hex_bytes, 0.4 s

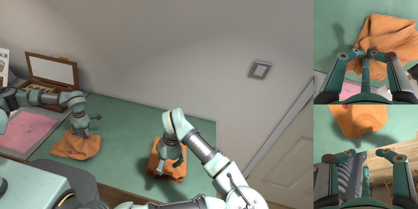R 96 633 403, 0 100 0, 50 0 -87, 55, tips 0 -36 147, 31 18 147, -31 18 147. L -320 781 650, 0 100 0, 71 0 -70, 4, tips 0 11 145, 8 -4 143, -9 -5 144. Base. Camera 819, 6 63 77, 100 -10 0

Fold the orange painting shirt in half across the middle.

8008008008008008009C28008008008008008008008008007D27AD7617B982C851FFF800800800800800800800800800800800800
